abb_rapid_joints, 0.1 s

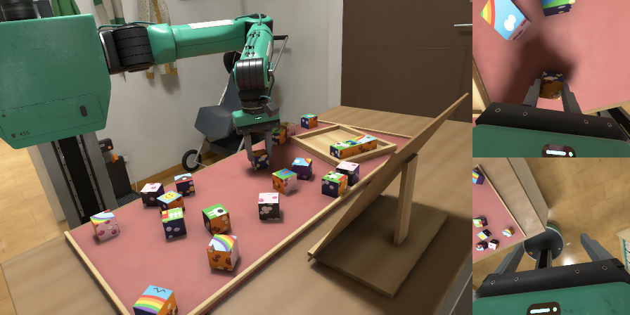R joints 115 45 -89 107 -67 102 -115, 515 -199 330, 0 0 -100, 0 -100 0, 110. L joints 100 88 -113 125 82 -80 22, 405 450 45, 0 1 -100, -26 -97 -1, 39. Torso joints 588. Base. Camera 1077 73 385, -83 38 -41, 46 88 -11
T_ROB_R: MoveAbsJ [115.0,44.7,-89.1,106.8,-67.4,102.2,-115.3], vmax, fine, tool0;
T_ROB_R: g_MoveTo 110.0;
T_ROB_L: MoveAbsJ [100.2,88.4,-113.0,124.8,82.3,-79.9,22.2], vmax, fine, tool0;
T_ROB_L: g_MoveTo 39.2;
Set_torso [587.9];
Set_base [0.0,0.0,0.0];

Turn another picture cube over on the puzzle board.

T_ROB_L: MoveAbsJ [101.6,89.0,-110.9,125.4,84.2,-82.8,21.8], vmax, fine, tool0;
T_ROB_L: g_MoveTo 35.0;
